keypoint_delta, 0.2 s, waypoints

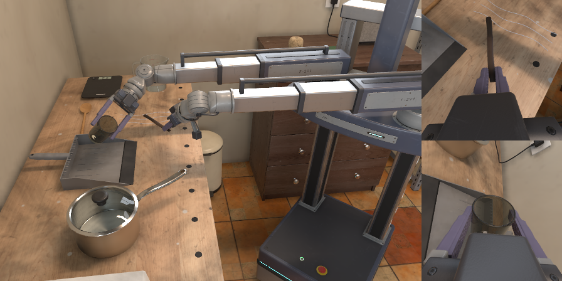R -342 611 929, -49 44 -75, -67 -74 0, 62. L -154 672 1038, -48 70 53, 70 -5 71, 11. Camera 757, 0 58 82, 100 0 0

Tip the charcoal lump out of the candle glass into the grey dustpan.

R503506501491510517514518497 L508499481487496493504497507
